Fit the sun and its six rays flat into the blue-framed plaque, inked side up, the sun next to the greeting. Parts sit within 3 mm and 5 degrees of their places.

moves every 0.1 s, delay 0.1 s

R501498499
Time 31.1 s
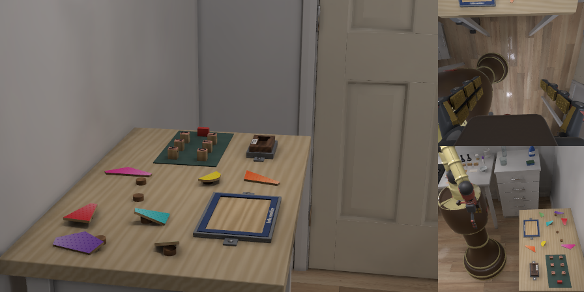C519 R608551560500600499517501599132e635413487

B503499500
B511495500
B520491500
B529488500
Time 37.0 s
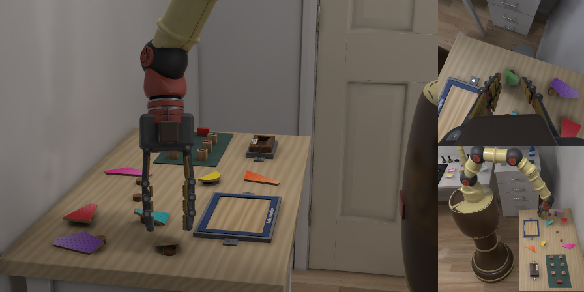C519 R477620508503591459402495483050e533471516

R496502502498500496500
R497504500498499497500
R499507497498500498500
R502510494
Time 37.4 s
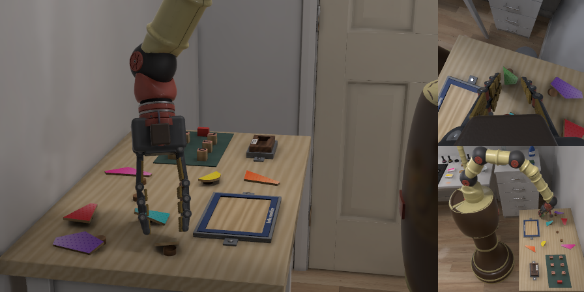C519 R475622509508589456402500482050e530475518

R502508494500500500500
R502504496
hold
R501499500
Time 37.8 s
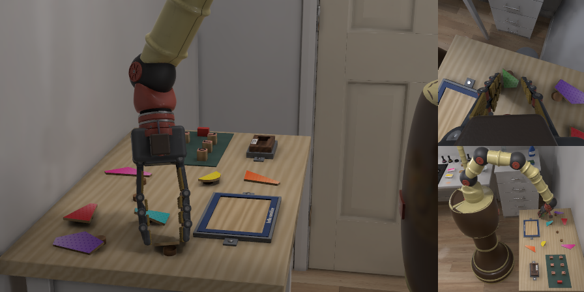C519 R475625507508589456402501483050e529478517

R501499500500500501486
hold
R501498500500500500500
hold
hold
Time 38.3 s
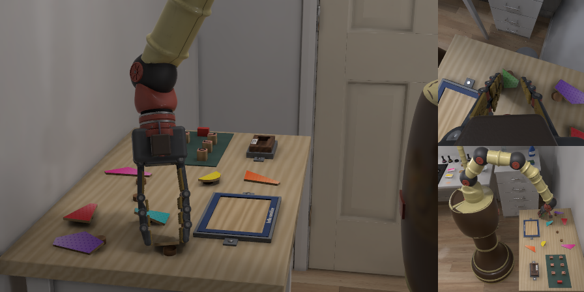C519 R475625507508589456402500483045e529478517

hold
hold
hold
R501495501
R501491504
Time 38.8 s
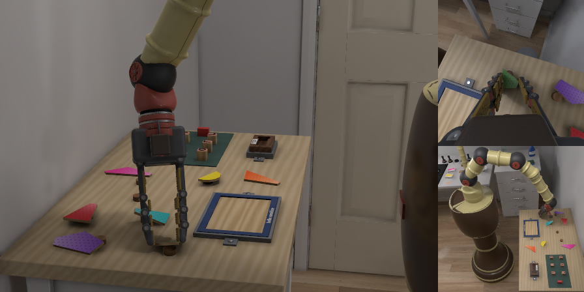C519 R475625507508589455402500483039e529478517

R500484507500501500500
R501480510501502499500
R506482510503508496500
R513489508505516493500
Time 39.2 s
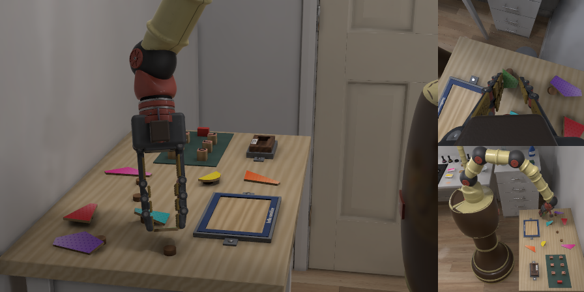C519 R475619510507590456401501485039e531474518

R522495507508527489500
R528496508511536486500
R533497508512543486500
R535497508513546486500
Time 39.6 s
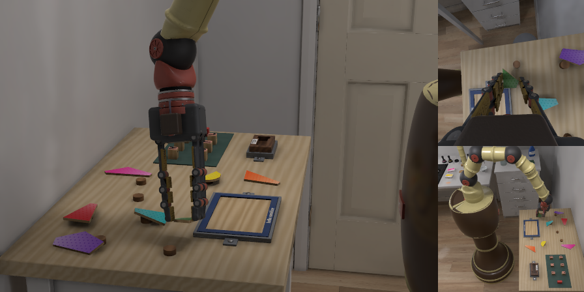C519 R485617514506594465406517530039e535466517

R536498508513547487500
R535498509512547488500
R535498509512548491500
R534498509512548493500
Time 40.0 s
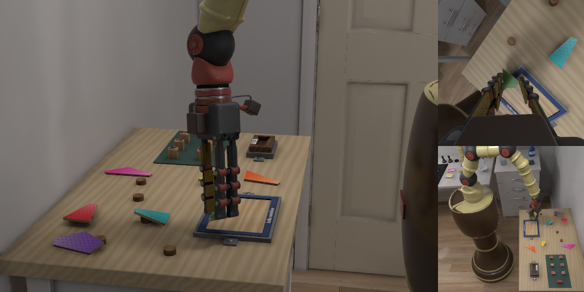C519 R500617518503598479452520585039e542457515

R531500507510543495500
R526502506508537496500
R518508505506526497500
R510512503504515499500
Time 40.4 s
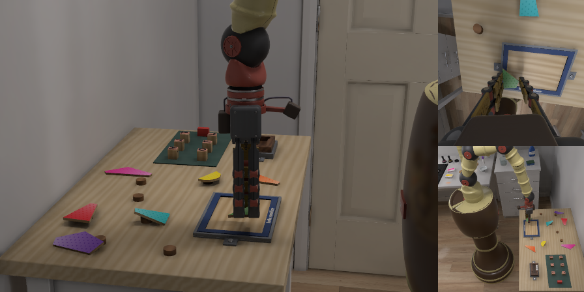C519 R511618521501600491505509599039e545451514

R505511501
R502506500500502500500
hold
R502499500
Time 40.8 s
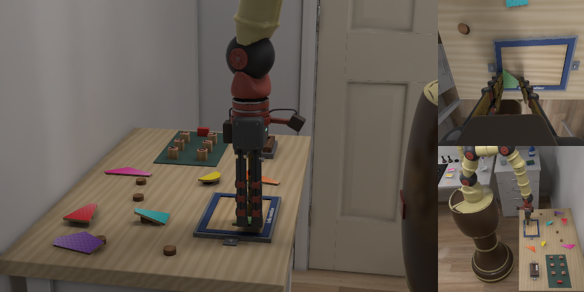C519 R513623521502600494519506598039e543454514

hold
hold
hold
hold
hold
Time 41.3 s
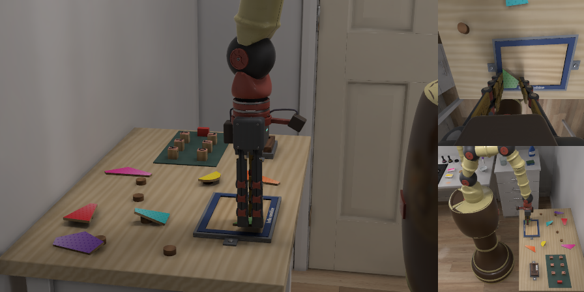C519 R513623521502600494519506598039e543454515

R501499499502500501500
R501501499503499502500
R501503499504499502500
R501504499503499502500
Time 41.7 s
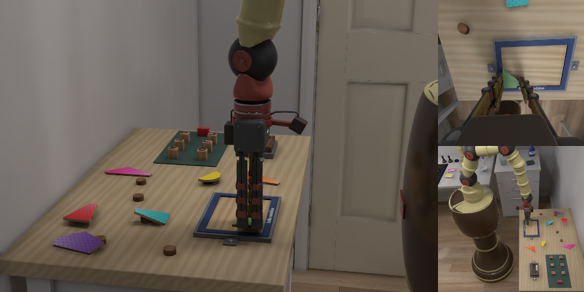C519 R513623521500600497518503598039e542454514

R501503499502500501500
hold
R501499499
R502499499
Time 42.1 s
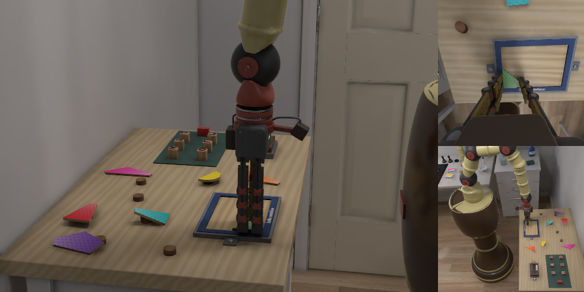C519 R513625521499600499518501598039e541455513

R502499498
R502498498
R502498499
hold
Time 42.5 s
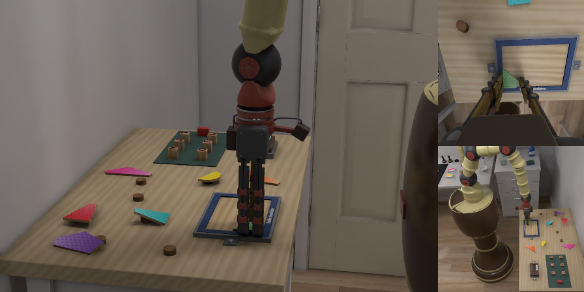C519 R514625520499600499518501598039e541455512

hold
hold
R501499500500500501507
hold
hold
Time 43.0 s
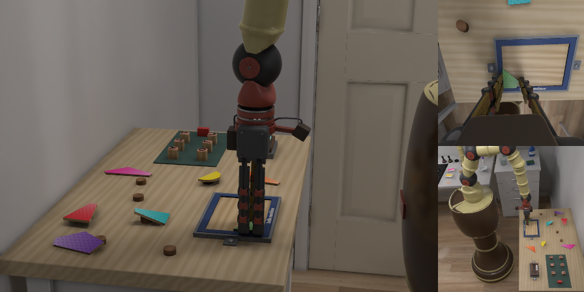C519 R514625520499600499518501598039e541455512

hold
hold
hold
hold
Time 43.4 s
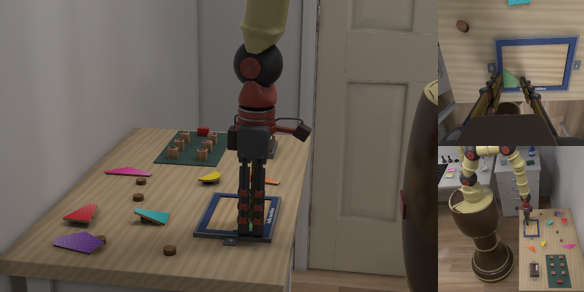C519 R514625520498600500518501598046e541455512

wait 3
R501496500
R501492500500500500503
R500485501
R499481501
